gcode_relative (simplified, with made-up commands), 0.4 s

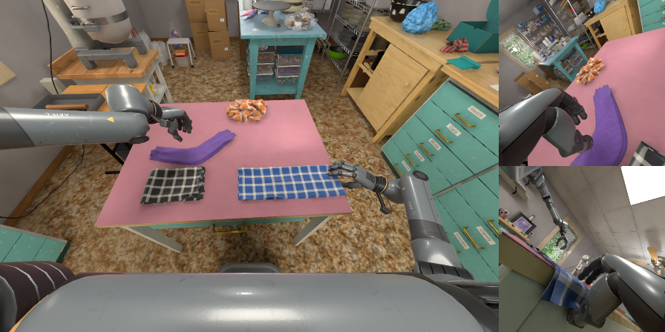R 481 -353 107, 34 72 -60, 27 54 80, 57, tips 17 11 124, 27 83 125, 6 86 124, -16 83 121. L 579 245 265, 2 -1 -100, -94 33 -2, 30, tips 16 -24 124, 26 -70 125, 6 -70 124, -15 -70 121. Base. Head 0 54. Camera 123 0 696, 58 0 -81, 0 -100 0

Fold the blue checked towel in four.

T1 G91 G1 X-0.7 Y-6.7 Z2.6 A0.0 B0.0 C0.0 S51.7
T1 M100 (thumb) -0.4 -3.6 0.0
T1 M100 (index) -0.4 -4.1 0.0
T1 M100 (middle) 0.0 -6.5 0.1
T1 M100 (ring) -0.4 -4.0 0.0
T2 G91 G1 X0.0 Y0.0 Z0.0 A0.0 B0.0 C0.0 S29.3
